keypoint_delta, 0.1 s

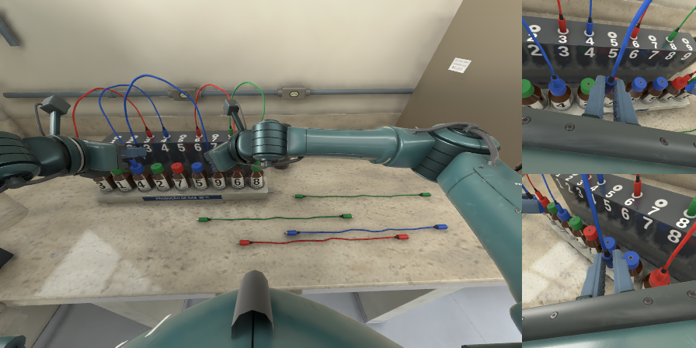R -127 265 377, -68 51 53, 61 -1 79, 12. L -308 243 362, 21 50 84, 97 -1 -23, 12. Base. Camera 462, 0 66 75, 100 0 0

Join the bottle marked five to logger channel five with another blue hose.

R473499513508500510493500491 L506500524488500503511499497 B500500500
